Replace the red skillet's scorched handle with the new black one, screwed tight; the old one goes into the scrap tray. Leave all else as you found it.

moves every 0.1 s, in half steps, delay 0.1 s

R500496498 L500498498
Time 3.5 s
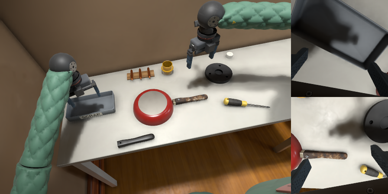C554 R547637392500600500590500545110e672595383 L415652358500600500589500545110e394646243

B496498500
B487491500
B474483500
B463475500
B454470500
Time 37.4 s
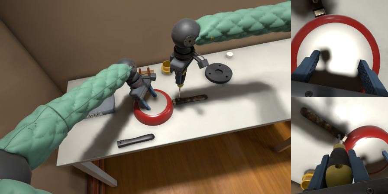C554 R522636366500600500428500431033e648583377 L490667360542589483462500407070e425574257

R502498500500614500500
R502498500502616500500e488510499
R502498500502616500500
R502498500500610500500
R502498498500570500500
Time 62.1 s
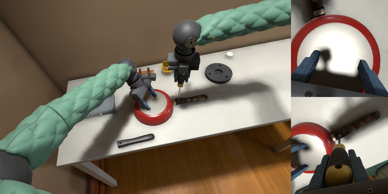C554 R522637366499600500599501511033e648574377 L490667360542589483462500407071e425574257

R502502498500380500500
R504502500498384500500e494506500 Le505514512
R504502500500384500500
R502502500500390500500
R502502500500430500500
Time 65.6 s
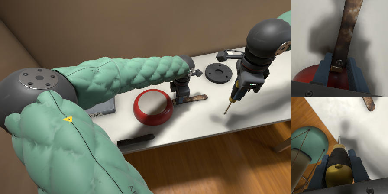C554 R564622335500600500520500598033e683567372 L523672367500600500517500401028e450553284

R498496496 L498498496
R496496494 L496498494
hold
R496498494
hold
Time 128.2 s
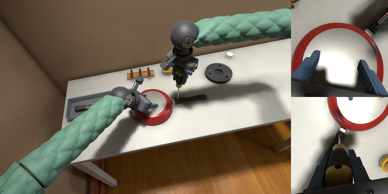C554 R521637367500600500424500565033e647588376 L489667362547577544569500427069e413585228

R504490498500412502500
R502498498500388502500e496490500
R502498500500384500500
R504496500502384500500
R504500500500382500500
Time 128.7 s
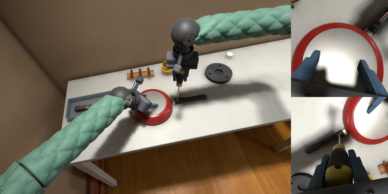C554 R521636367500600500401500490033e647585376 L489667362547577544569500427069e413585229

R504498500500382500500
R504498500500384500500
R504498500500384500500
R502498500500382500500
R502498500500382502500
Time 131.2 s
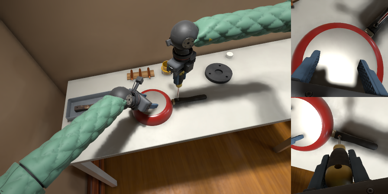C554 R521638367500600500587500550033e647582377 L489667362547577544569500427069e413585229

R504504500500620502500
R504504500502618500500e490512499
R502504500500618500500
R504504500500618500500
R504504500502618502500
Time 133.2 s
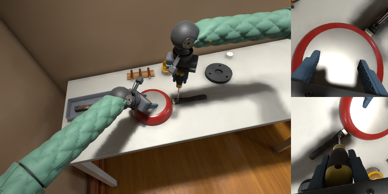C554 R521638367500600500412500548033e647591376 L489667362547577544569500427069e413585229

hold
hold
R502504500502502500500
hold
hold
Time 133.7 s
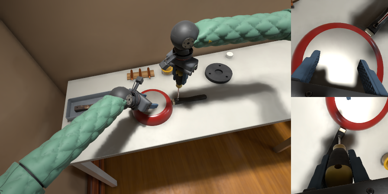C554 R521638367500600500425500566033e647591376 L489667362547577544569500427069e413585229

R504494500
R504484500500494502500
R504484500500454500500
R504490500502412500500e490488501
R504496498502388500500e492488501
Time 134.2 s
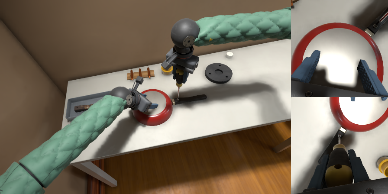C554 R521636367500600500408500540033e647590376 L489667362547577544569500427069e413585229

R504498498500384500500
R504500500500384500500
R504498500500382500500
R504498500500384500500
R502498500500384500500
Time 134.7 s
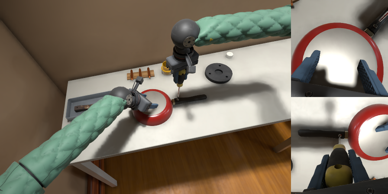C554 R522637367500600501419500441033e647587376 L489667362547577544569500427069e413585229

R502498502500384500500
R502498500500382500500
R504498500500384500500e492492501
R502498500500382500500
R502498502500384500500
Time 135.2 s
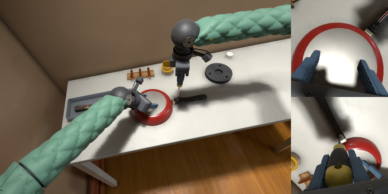C554 R521637367500600501510501400033e648584377 L489667362547577544569500427069e413585229

R502498500500384500500
R502498500500384500500
R502498500500384500500
R502498500500384500500
R502498498500382500500
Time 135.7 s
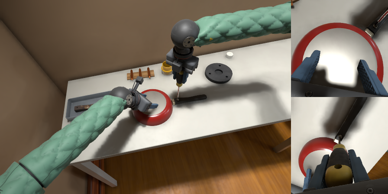C554 R521637367500600500591500458033e648584377 L489667362547577544569500427069e413585229

R502498498500384500500
R502498498500384500500e490492501
R502498500500384500500
R500498498500382500500
R502498498500384500500
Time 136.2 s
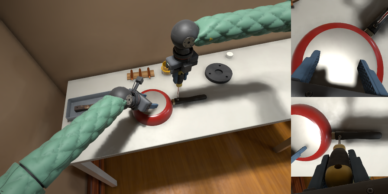C554 R521637367500600500582500557033e647582377 L489667362547577544569500427069e413585228

R502500498502392500500
R502504500500428500500
R502508500500478500500
R502510500500536500500
R502508500502580502500
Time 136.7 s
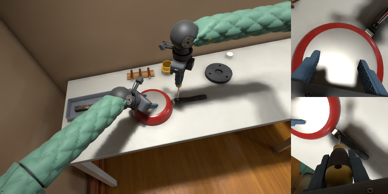C554 R521638367500600500552500585033e647582377 L489667362547577544569500427069e413586229

R502508500502602502500
R504506502500608502500e492510499
R504506502500606502500
R504506502500606502500
R502506500502608500500
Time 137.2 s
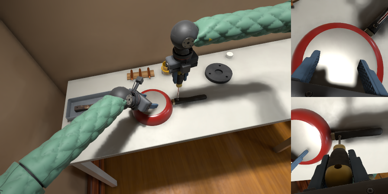C554 R521638367500600500599500511033e647583377 L489667362547577544569500427069e413585229

R502508500500608500500
R502508500502610502500
R504508500502602502500
R504508500502566502500
R502506500500526502500
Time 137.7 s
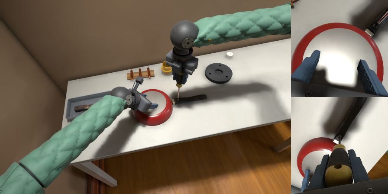C554 R521638367501600500575499434033e647585376 L489667362547577544569500427069e413585229

hold
hold
R502508500502502502500
R502508500502510502500
R502508500502546502500
R504508500500584502500e494512498
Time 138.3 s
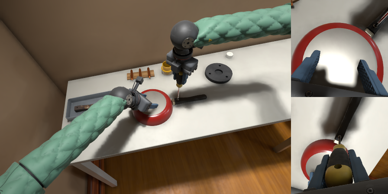C554 R521638367501600500570499428033e647585376 L489667362547577544569500427069e413585229

R504508500502608502500e494514498
R504508500502612502500e494516498
R502508498502612502500e492518499
R502508500502612502500e494518498
R502508500502612502500e494518498
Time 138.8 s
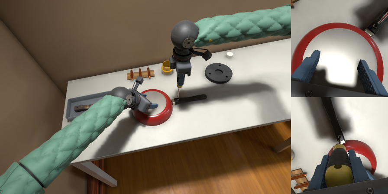C554 R522638367501600500485500401033e647587376 L489667362547577544569500427069e413585229

R502508500502610502500
R504498500500474500500 L502498500500500500500
hold
hold
hold
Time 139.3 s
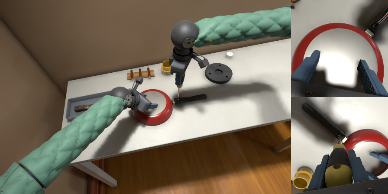C554 R521638367500600499466499406032e648587376 L488666363547577544569500427069e413585228

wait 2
L504500498
L504504498
L504506498
L504508498
hold
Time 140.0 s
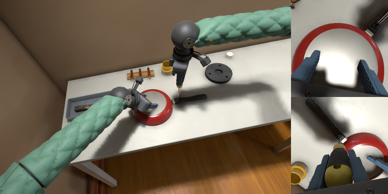C554 R521638367500600500467500405032e648587376 L488666363547576544569500427069e413585228

L504510498
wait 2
R504502498
R504504498500506498500
R504504498500534498500
R504504500500560498500
R504504500498550498500
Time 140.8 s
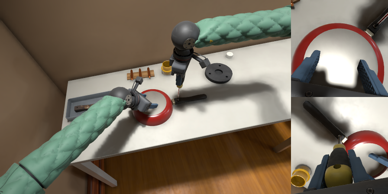C554 R521638367500600500448500414032e648588376 L488666363547576544569500427069e413586228

R504504500498522498500
hold
R504504498500504498500
hold
hold
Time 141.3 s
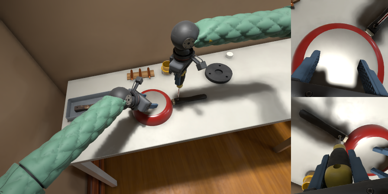C554 R522638367501600500441500420032e647588376 L488666363547576544569500427069e413586228

hold
R502504500500506500500
R502504500500528500500
R502504498500550500500
R504504498500564500500
R504504498500566500500
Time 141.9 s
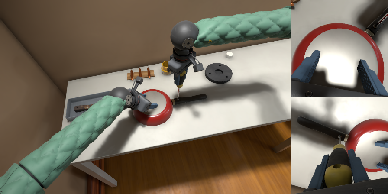C554 R521638367501600500421500438032e647589376 L488666363547576544569500427069e413586228

R502504500500570500500
R502504500502564500500
R502504500502544500500
hold
hold
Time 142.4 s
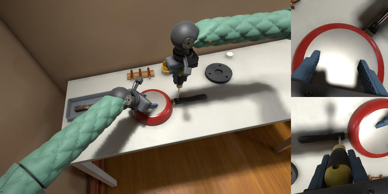C554 R521638366500600499404500473032e647590376 L488666363547576544569500427069e413586228

hold
R504504500500504500500
R504500500500502500500
R504492500500498500500
R502478500502494498500 L504508498
R504454500502490498500e490472503 L504500498498500502500
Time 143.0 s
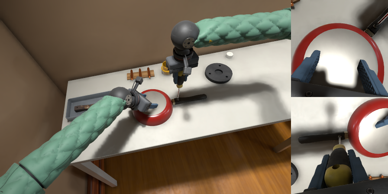C554 R521637367501600500404501471032e647589376 L488666363547576544569500427069e413586228

R506440498502488500500 L506488498498502504500
R514438501506482504500 L514470495494508506500
R524446502510474505500 L526454494493518509500e511476535
R537462507515460509500 L541450489489532515500
R547484508519450513500 L555454486487544519500
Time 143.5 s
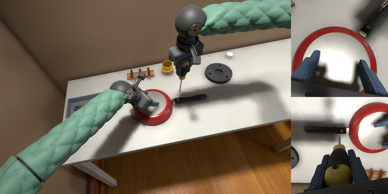C554 R525624368497600507412501452032e653581377 L493660361547582534559500419069e414580233

R551500510519444517500 L563462485486554523500
R551504510519440519500 L567466485488560527497e539472589
R551506510518436521500 L569468485490564529500e545466595
R553506506516436523500 L565468485494564531500e549460593
R550504502514438525500 L563472485496562530500e553466590
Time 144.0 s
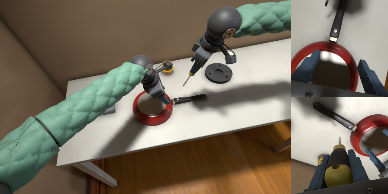C554 R538625370474595515449500414032e677584374 L509651358536593504510500401069e422570251

R550504502510436527500 L563468487500564530500e555462586
R550504502506436530500 L563466489504564530500e558462584
R550504500504436530500 L562468491508564527496e558462576
R552506496502436530500 L564468491510564527500e555464568
R552502494498436528500 L562466493514564527500e555460560
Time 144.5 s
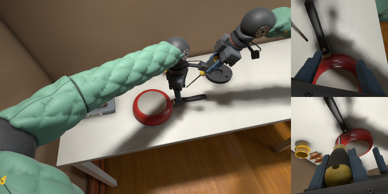C554 R551627371446584497504500400032e706591364 L525644356509599495455500411062e435558269

R552504494494436529500 L562466495518564525500e552464554
R552502494490436529500 L562466497520564523497e548468547
R554500492488436527500 L564466497521564518500e543468539
R556502492486436525500 L564468497523562516500e536474531
R558502492484436523500 L566464499525564512500e532476526
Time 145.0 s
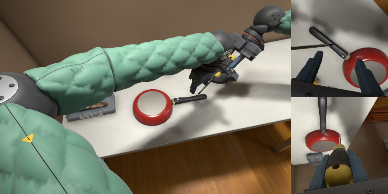C554 R566628370440567457558499418032e719599355 L542635356491599514413499450059e446547279

R560502491482438521500 L568464499527564510497e526482520
R556500492481442517500 L570464499529562506500e519488515
R548500492481450513500 L572464499530562504500e515494511
R534500493486464507500 L572462499530562500500e506498506
R522500494492476503500 L574464496528564498497
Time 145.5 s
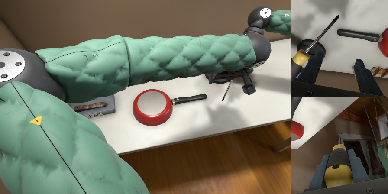C554 R579629369458550424588500452032e716606356 L561627356502591541400499505056e450541281

R510496495496488500500 L568466495526556494500
L560472495521548492500
R500498496500498500500 L544478495516536493500
L528486496510522495500
L512492497506510498500
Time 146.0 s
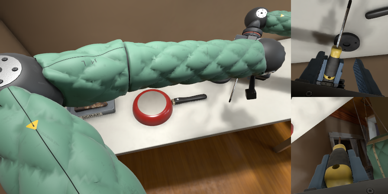C554 R580629369462548421590499457032e714607356 L574621356523583551409499542053e449543281

hold
hold
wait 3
R496496494 L496498494
R494496494
L496498494
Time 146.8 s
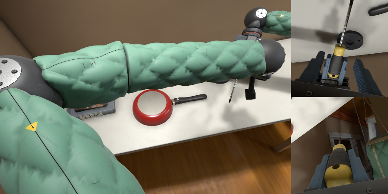C554 R580629369463548421590499457032e714607356 L574620356524582552410499543053e448544280

hold
hold
hold
R500498496e490498503 L502502500
L502506504500500498500
L505516510
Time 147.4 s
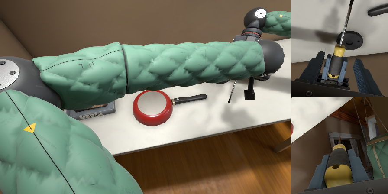C554 R580629369462548421590499457032e714606356 L574621356524582552410499543053e448544281

L507526516
L510532521500502500500
L512538525
L510536523
L509528517502500500500
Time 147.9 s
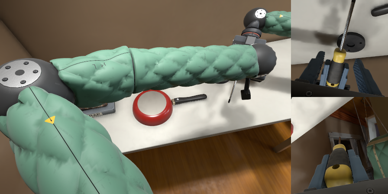C554 R580630369463548421590499457032e714606356 L577629362525582551410500544053e452550286

L505518512
L502510506
hold
hold
L500498496500500500460
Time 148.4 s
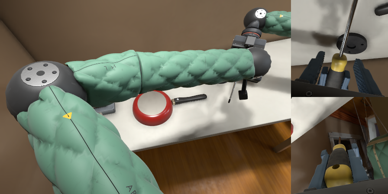C554 R580629369463548421590499457032e714606356 L578633365525582551410500544053e453553288

L500498496500500500460
L500498498500500500460
L500496498500500500474
hold
hold
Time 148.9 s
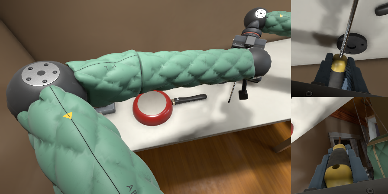C554 R580629369462548421590499457032e714606356 L578634365525582551410500544025e453553288

hold
R500496496500500500524
hold
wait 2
L500498496
hold
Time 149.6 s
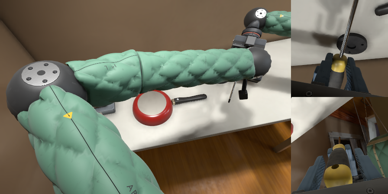C554 R580629369462548421590499457056e714606356 L578634365525582551410500544025e453553288

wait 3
R502494504502500500500
R507488512
R514478525
R519472537
R524466550
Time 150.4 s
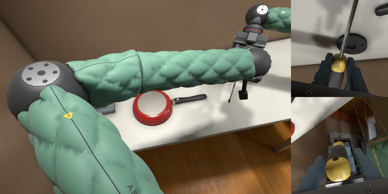C554 R582626374462549421590500457056e714605356 L578634365525582551410500544025e453553288

R528460558
R528462554 L502500496500492500500
R525468544 L504504496498482500500
R518476531 L510514495494468502500
R509484517500502500500 L514520495490456503500
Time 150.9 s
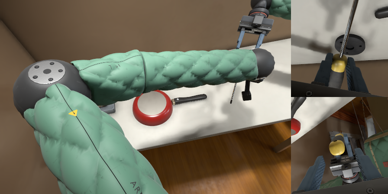C554 R589618387462549421590500457056e714601358 L579635365518583552405501532025e456554291

R504490506 L519528493486444503500
L521532492484434503500
L523534488482430501500e578528556
L523532488484430497500e578532550
L523534486484428495500e572544545
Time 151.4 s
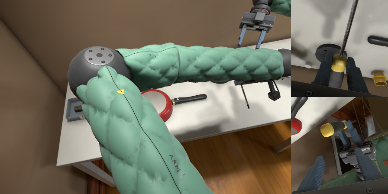C554 R590618388462549421590500456056e714601358 L584644363490590542403501476025e474559304

L525534486485428493500
L527532488485428491500
L529532488487428489500
L531532488487428489500
L533536485489430487500
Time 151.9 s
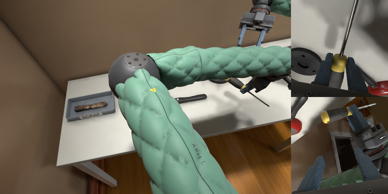C554 R590618388462549421590500456056e714601358 L592654361478596518437500422025e487574311

L531536488493436486500e533566512
L525542490495444488500e525564506
L519552493497456490500e518560503
L514560493499470492500
R498496498 L508560495500484496500
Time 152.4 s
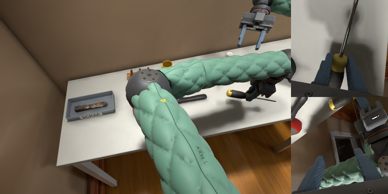C554 R590618388462549421590500456056e714601358 L598667359482598504478500402025e492588313

L502558496
L500546498
L500532496
L500516498
L500506498
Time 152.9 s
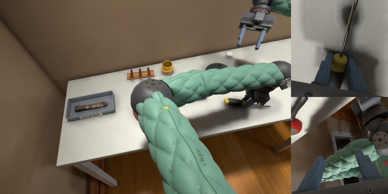C554 R590617388462549421590500456056e714601358 L599678359483598503480500402025e493595312

L500502498
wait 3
L500498498
hold
hold
R500496496
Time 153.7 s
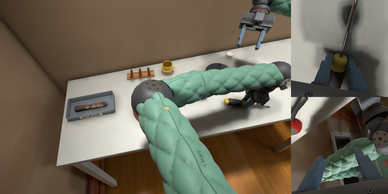C554 R590618388462549421590500456056e713601358 L599678359483598503480500402025e493595312

L500496496
hold
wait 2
L498496498500500500513
hold
hold
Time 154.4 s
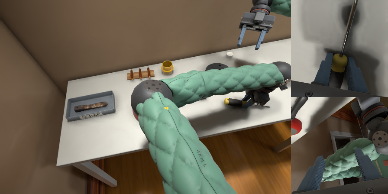C554 R590618388462549421590500456056e714601358 L599678359483598503480500402029e493595312

hold
hold
L500494498
L500486498
L500468498
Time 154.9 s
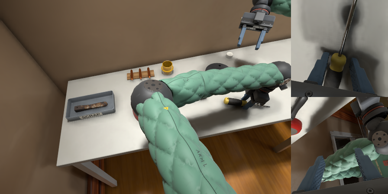C554 R590618388462549421590500456056e714601358 L599677359483598503480500402038e493595312

L500446496
L500426496
L500410496
L498410498e498458504
L498420498e500460504
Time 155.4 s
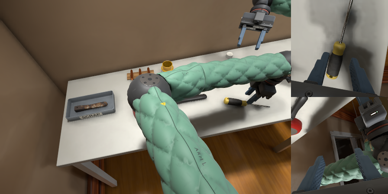C554 R590618388462549421590500456056e714601358 L599661359483598504480500402038e491585313

L498442498e500474502
L500458498e502484502
L500476496
hold
hold
